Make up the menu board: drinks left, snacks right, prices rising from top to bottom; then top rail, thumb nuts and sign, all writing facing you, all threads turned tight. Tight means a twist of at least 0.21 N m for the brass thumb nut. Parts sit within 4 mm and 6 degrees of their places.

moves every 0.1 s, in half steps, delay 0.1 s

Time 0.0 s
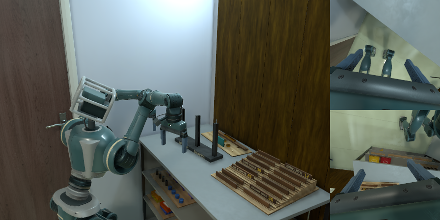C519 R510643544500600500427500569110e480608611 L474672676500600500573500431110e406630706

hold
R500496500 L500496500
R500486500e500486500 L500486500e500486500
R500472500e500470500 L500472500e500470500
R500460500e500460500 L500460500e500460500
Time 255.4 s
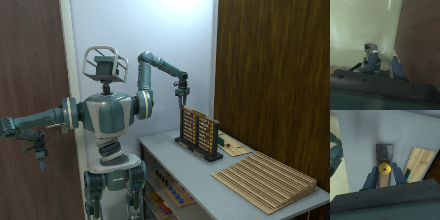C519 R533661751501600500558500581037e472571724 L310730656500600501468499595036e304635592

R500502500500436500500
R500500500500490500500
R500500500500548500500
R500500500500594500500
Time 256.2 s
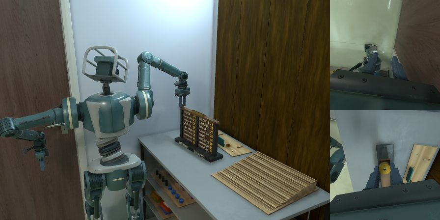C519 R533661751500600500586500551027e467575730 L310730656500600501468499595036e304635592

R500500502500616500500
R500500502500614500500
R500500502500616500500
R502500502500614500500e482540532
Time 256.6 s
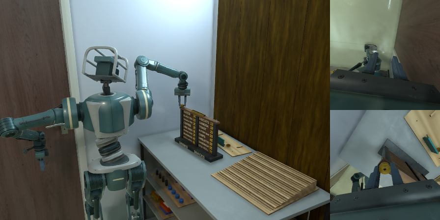C519 R533661751500600500594500465027e461585739 L310730656500600501468499595036e304635592

R502502502500614498500
R502502502500618498500
R502502502500618500500
R502502502500616500500e492540522
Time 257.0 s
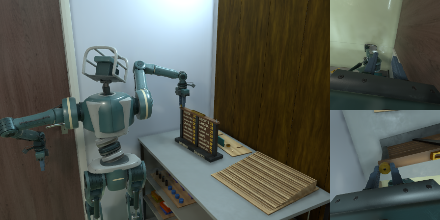C519 R533661751500600500543500410027e459592744 L310730656500600501468499595036e304635592

R502502502500616500500
R504502501500616500500
R504502499500616500500
R502502500500616500500
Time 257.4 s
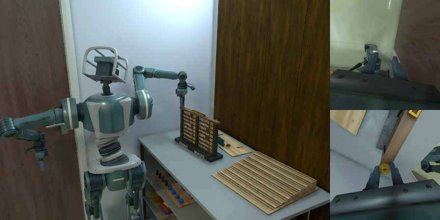C519 R533661751500600500457500410027e457601749 L310730656500600501468499595036e304635592

R502502500500616500500e501532514
R502502500500616500500
R502502498500618500500
R502502498500616500500
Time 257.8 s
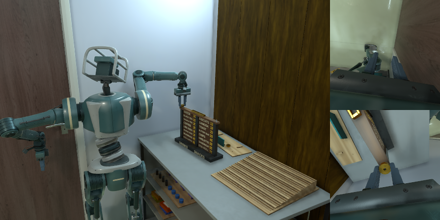C519 R533661751500600500401500488027e457611753 L310730656500600501468499595036e304635592

R500502498500614500500
R500502498500616500500
R500502498500616500500
R500502498500608500500e503520505
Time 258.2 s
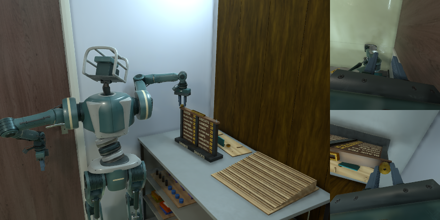C519 R533661751501600500420501560027e458616755 L310730656500600501468499595036e304635592

R498502498500568502500
hold
R498502500500504500500
hold
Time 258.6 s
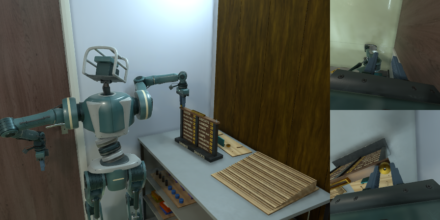C519 R533661751501600500461500592027e458619755 L310730656500600501468499595036e304635592

hold
R498502500500498502510
R498502500500488502500
R498502500500448500500
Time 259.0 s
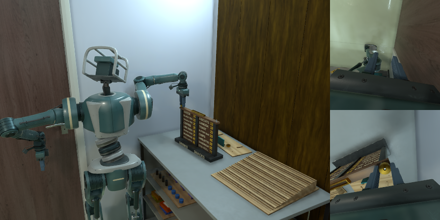C519 R533661751500600500460500592033e459619755 L310730656500600501468499595036e304635592

R500500498500408500500
R500498498500390500500
R500498500500384500500e496468491
R500500502500382498500
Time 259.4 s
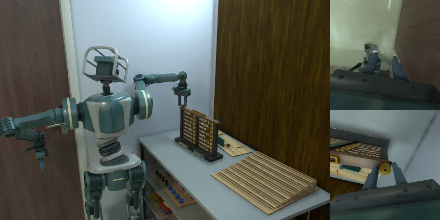C519 R533661751500600500411500546037e458616754 L310730656500600501468499595036e304635592

R500500500500384498500
R500500498500386500500e500466488
R502500500500382500500
R502500500500384500500
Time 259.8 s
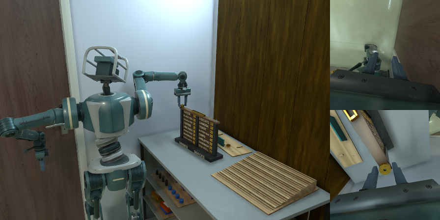C519 R533661751500600500409500459037e457608752 L310730656500600501468499595036e304635592

R500500500500384500500e501462484
R500500500500382500500
R500500500500382498500
R500500500500384498500e503460477
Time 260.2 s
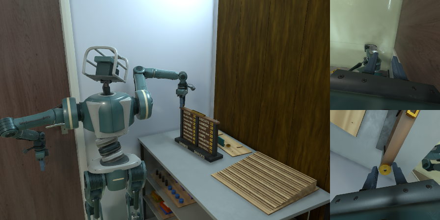C519 R533661751500600500485500401037e458599748 L310730656500600501468499595036e304635592

R500498500500384500500
R500498500500384500500
R500500500500384500500
R500500500500386500500e514456470
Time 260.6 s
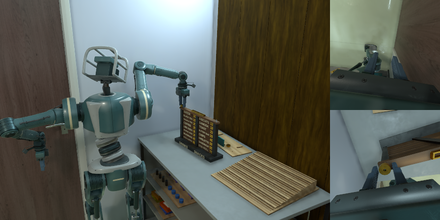C519 R533661751501600500559500419037e459591743 L310730656500600501468499595036e304635592

R500500500500384500500
R500500500500384500500
R502500500500382500500
R502500500500384500500e528456457
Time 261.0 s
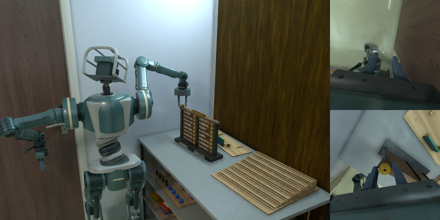C519 R533661751500600500600500495037e463582737 L310730656500600501468499595036e304635592

R500500500500386500500
R500500500500384500500
R500500500500386500500
R500500500500386500500
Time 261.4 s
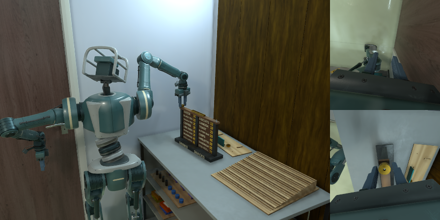C519 R533661751501600500559500581037e472571725 L310730656500600501468499595036e304635592

R500498498500392500479
R500500498500434500500
R500500500500488500500
R500502500500548500500
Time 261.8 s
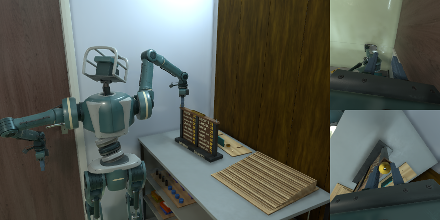C519 R534661751501600501512499599029e477568718 L310730656500600501468499595036e304635592

R500502500500594500500
R500502500500614500500
R500502500500616500500
R500502502500616500500
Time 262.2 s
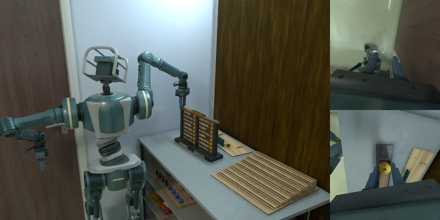C519 R533661751501600500572499569029e471572725 L310730656500600501468499595036e304635592

R500502502500618500500
R500502502500618500500
R501502504500616500500
R503502504500618500500
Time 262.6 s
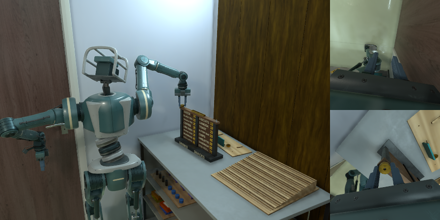C519 R533661751500600500599500487029e464580735 L310730656500600501468499595036e304635592

R502502502500618498500
R502502502500618498500
R502502502500616500500e489540527
R502502502500616500500
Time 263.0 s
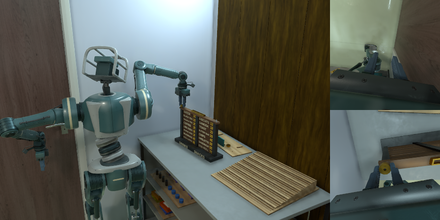C519 R533661751500600500553500415027e459591743 L310730656500600501468499595036e304635592

R502502502500618500500
R502502502500616498500
R502502500500616500500
R502502500500616500500
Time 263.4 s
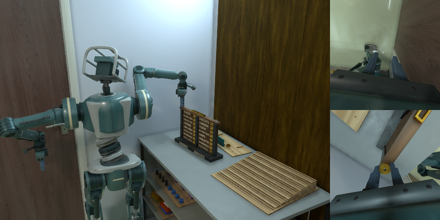C519 R533661751500600500467500406027e458600748 L310730656500600501468499595036e304635592

R502502500498616500500e499532515
R502502500498618500500
R502502500500618500500
R502502500500618500500
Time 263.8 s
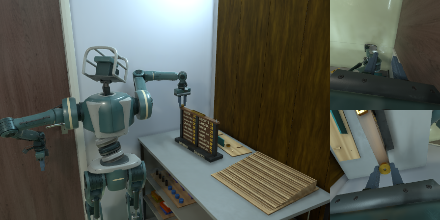C519 R533661751500600500403500476027e457609752 L310730656500600501468499595036e304635592

R502502500500618500500
R502502500500616500500
R500502500500616500500
R500502500500618502500
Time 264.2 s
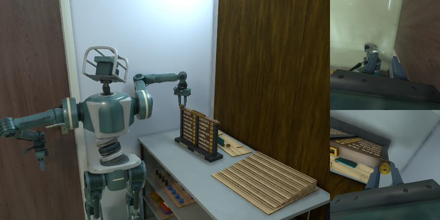C519 R533661751501600500414501551027e458615754 L310730656500600501468499595036e304635592

R500502500500608502500
R500502500500566500500
R500502500500522500500
hold
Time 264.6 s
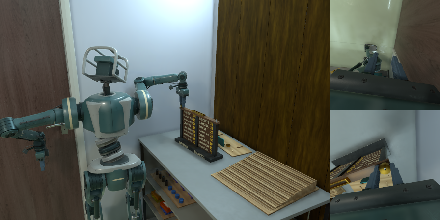C519 R533661751500600500461501592027e459620756 L310730656500600501468499595036e304635592

hold
R500502500500498500510
R500502500500490500500
R500502500500450500500e499484496
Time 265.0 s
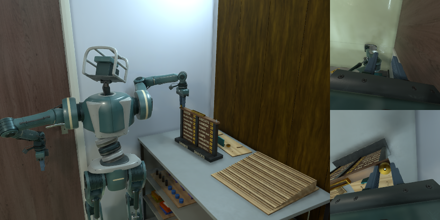C519 R533662751500600499458501591037e459621756 L310730656500600501468499595036e304635592

R500500500500408500500
R500500500500388500500
R500500500500386500500
R500500500500384500500e496464489
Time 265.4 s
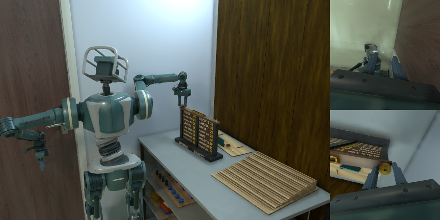C519 R533662751500600500411500545037e458616755 L310730656500600501468499595036e304635592

R500500500500384500500
R500498500500384500500
R500498500500386500500
R500500500500382500500
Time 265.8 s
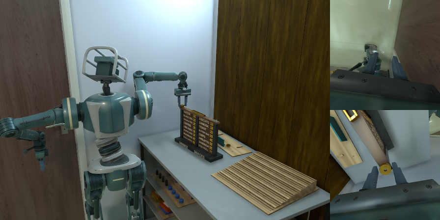C519 R533661751500600500408500460037e458609752 L310730656500600501468499595036e304635592

R500500500500382498500e499462484
R500500500500386498500
R500500500500384500500
R500500500500386500500
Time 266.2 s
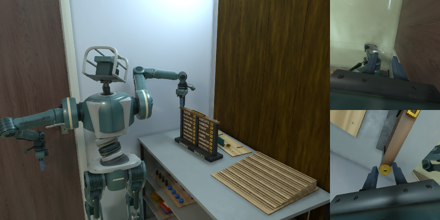C519 R533662751500600500474500403037e458601749 L310730656500600501468499595036e304635592

R500500500500386500500e507458476
R500500500500384500500
R500498500500384500500
R500498500500384500500
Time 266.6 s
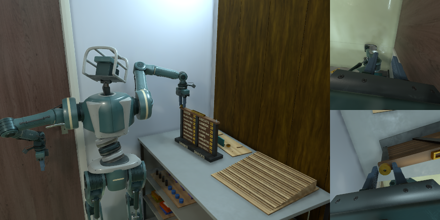C519 R533662751500600500559500419037e459592744 L310730656500600501468499595036e304635592

R500500500500386500500e515454466
R500500500500384500500
R500500500500384500500
R502500500500384500500
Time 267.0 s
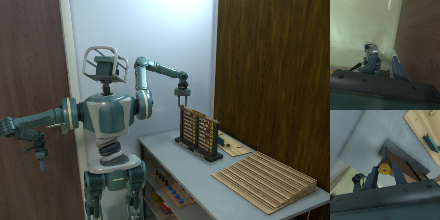C519 R533662751500600500600500505037e464581735 L310730656500600501468499595036e304635592

R502500500500384500500
R500500500500384500500
R500500500500384500500
R500500500500384500500
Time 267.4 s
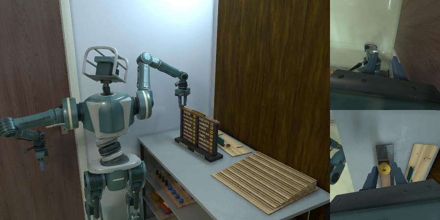C519 R533662751501600500567500574037e469574728 L310730656500600501468499595036e304635592

R500500500500392500479
R500500500500436500500
R500500500500488500500
R500500500500548500500
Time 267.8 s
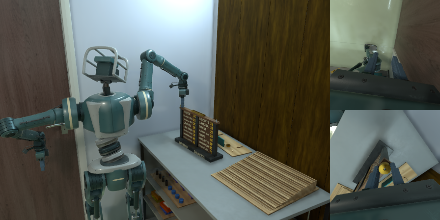C519 R534662751501600500512500599029e476569720 L310730656500600501468499595036e304635592

R500500500500594500500
R500500500500612500500
R500500502500616500500
R500500502500614498500
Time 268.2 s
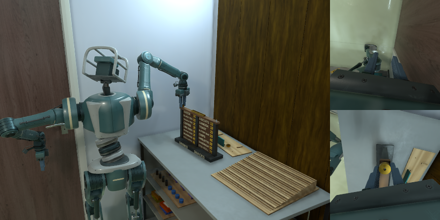C519 R533662751500600500573500568028e470573727 L310730656500600501468499595036e304635592

R500500502500616498500
R500500502500616500500
R503500504500614500500
R503500504500614498500e480540533
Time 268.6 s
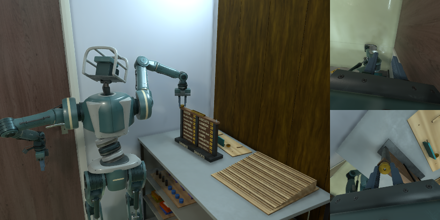C519 R533662751500600500597500476027e462585738 L310730656500600501468499595036e304635592

R503500504500616498500
R503500504500618498500
R505500503500618498500
R504500501500614498500
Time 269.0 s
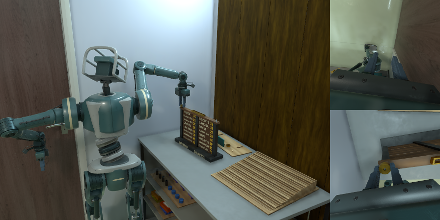C519 R533662751500600500552500415027e459591743 L310730656500600501468499595036e304635592

R504500501500616498500
R504500501500614498500e496536519
R504500501500616498500
R504500499498616498500
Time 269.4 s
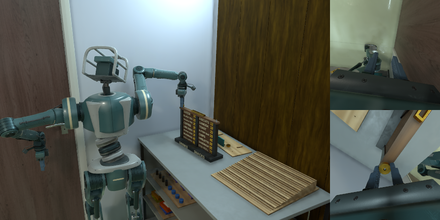C519 R533662751500600500468500405027e458600748 L310730656500600501468499595036e304635592

R504500499498618500500
R504502499500614500500
R504502497500614500500
R504502497500616500500
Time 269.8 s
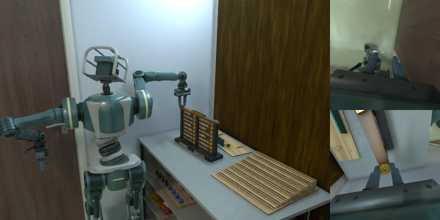C519 R533662751500600500406500465027e457609752 L310730656500600501468499595036e304635592

R502502498500618500500e506528509
R502502498500616500500
R502502498500614500500
R500502498500616500500
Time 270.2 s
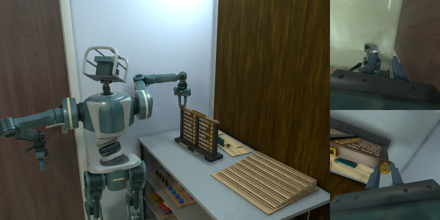C519 R533662751501600500414501552027e458616754 L310730656500600501468499595036e304635592

R500502498500608502500
R500502498500566502500
R498502498500522500500
hold
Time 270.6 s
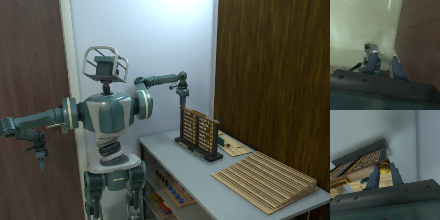C519 R533662751501600500461501592027e459621756 L310730656500600501468499595036e304635592

hold
R500500500500500500500
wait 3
R498500500500498500510
R498502500500488502500
R498502500500450502500
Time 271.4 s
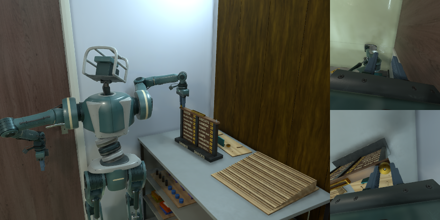C519 R533662751501600500461501592029e459621756 L310730656500600501468499595036e304635592

R500500498500408500500
R500498500500392500500
R500500500500390500500
R500500500500390500500e496468491
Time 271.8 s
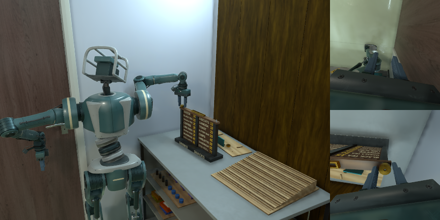C519 R533662751500600500417500556037e458618755 L310730656500600501468499595036e304635592

R500500500500390500500
R500498500500390498500
R500500500500390498500
R502500500500392500500
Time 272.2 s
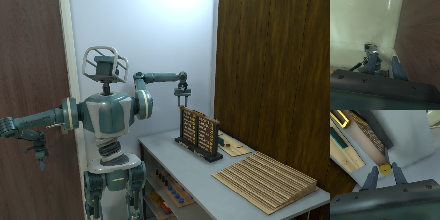C519 R533662751500600500403500475037e457611753 L310730656500600501468499595036e304635592

R502500500500392500500e501466487
R500500500500390500500
R498500500500392500500
R500500500500392500500e503464483
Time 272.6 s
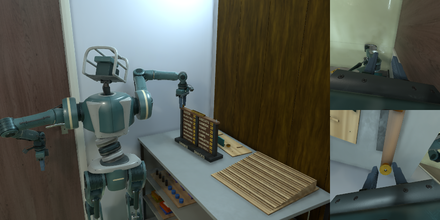C519 R533662751500600500463500407037e458603750 L310730656500600501468499595036e304635592

R502500500500392500500
R500500500500390498500
R500500500500392498500
R500498500500392500500e509458474
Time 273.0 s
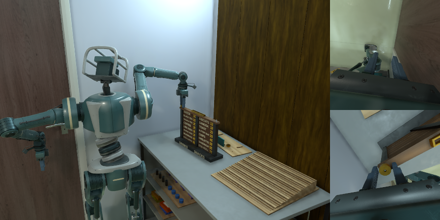C519 R533662751500600500534499406037e458597747 L310730656500600501468499595036e304635592

R500498500500390500500
R500500500500390500500
R500500500500400500479
R502500500500440500500
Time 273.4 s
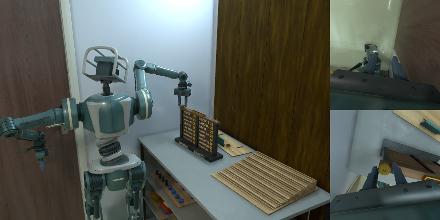C519 R533662751501600500593499463037e461588741 L310730656500600501468499595036e304635592

R500500500500488500500
R502500500500544500500
R502500500500586500500
R502500500500602498500
